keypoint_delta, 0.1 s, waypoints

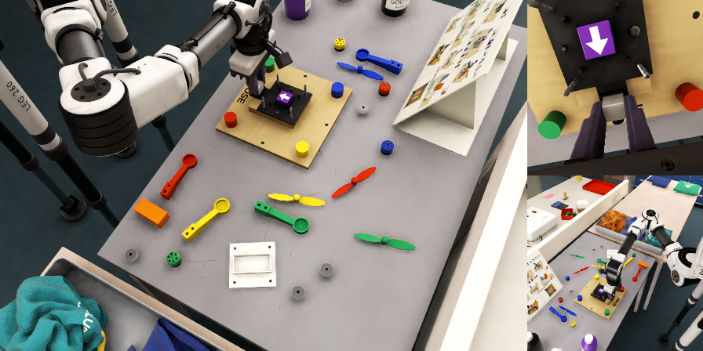R -73 836 697, 0 100 0, -48 0 -88, 21. Base. Camera 896, -6 87 49, 100 7 0

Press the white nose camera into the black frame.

R500500499506500509496500492 B499500500
